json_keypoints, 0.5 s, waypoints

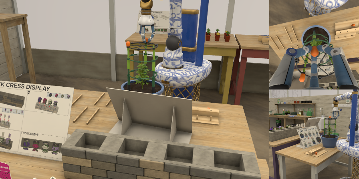R 395 -19 421, 0 0 -100, 34 94 0, 15, tips 0 -15 146, 14 9 146, -13 8 145. Base. Camera 1744 838 769, -76 -53 -39, -57 82 0
{"arm": {"points": [394.6, -19.0, 540.7, 388.7, -35.4, 420.7, 400.4, -2.8, 420.6], "thumb": [0.0, -14.5, 145.5], "index": [14.4, 8.6, 146.1], "middle": [-12.5, 7.6, 145.4]}, "base": [0.0, 0.0, 0.000]}

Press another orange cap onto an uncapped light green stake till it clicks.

{"arm": {"points": [395.8, -19.6, 541.8, 391.8, -29.4, 421.9, 398.6, -10.2, 421.8], "thumb": [1.0, -2.5, 140.2], "index": [-3.0, -2.2, 136.5], "middle": [1.5, -1.4, 137.5]}}
